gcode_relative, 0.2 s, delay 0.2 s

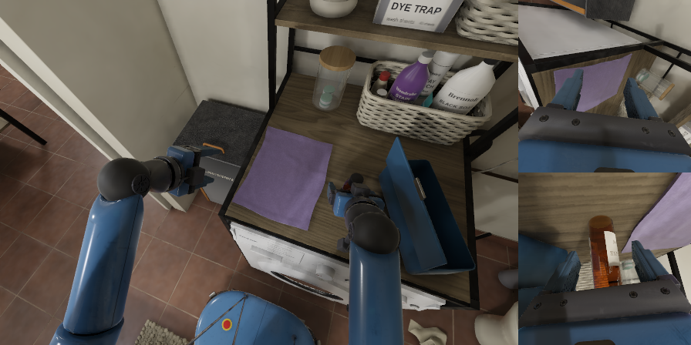R 569 -123 993, 70 12 -71, -18 98 0, 80. L 477 220 1074, 66 -14 -74, 74 0 67, 64. Base. Camera 255 -26 1555, 44 22 -87, 37 -93 -5

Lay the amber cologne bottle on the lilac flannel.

T1 G91 G1 X0.8 Y0.0 Z-0.5 A0.0 B0.0 C0.0 S40.0
